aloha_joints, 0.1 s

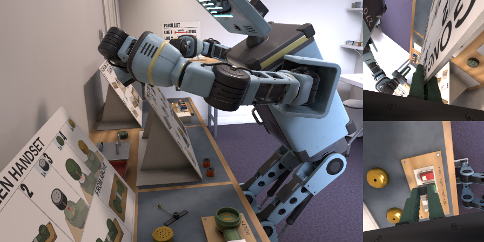R joints 141 76 -96 127 -78 97 -38, 391 -346 103, 0 1 -100, -100 0 0, 15. L joints 130 35 -77 63 139 -105 145, 547 171 248, -39 -64 -66, 87 -1 -49, 3. Torso joints 351. Base. Camera 554 1111 460, -11 -93 -34, -99 13 -3
[2.274, 0.604, -1.350, 1.097, 2.428, -1.825, 2.524, 0.03, 2.454, 1.321, -1.678, 2.214, -1.364, 1.696, -0.665, 0.13, 0.351, 0.000, 0.000, 0.000]

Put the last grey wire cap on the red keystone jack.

[2.273, 0.604, -1.350, 1.096, 2.428, -1.825, 2.524, 0.36, 2.454, 1.321, -1.678, 2.214, -1.364, 1.696, -0.665, 0.00, 0.351, 0.000, 0.000, 0.000]
